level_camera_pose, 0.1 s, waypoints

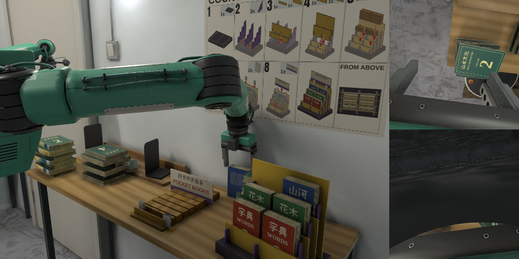R 152 382 1031, 8 99 12, 79 1 -61, 94. L -637 187 1415, 1 100 1, 73 0 -69, 110. Base. Camera 1283, 0 24 97, 100 1 0
R538595508508599512579501439094 L341547604501600501573500431110 B500500500

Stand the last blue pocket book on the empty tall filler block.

R538596508508599512579501439076 L341547604500600500573500431110
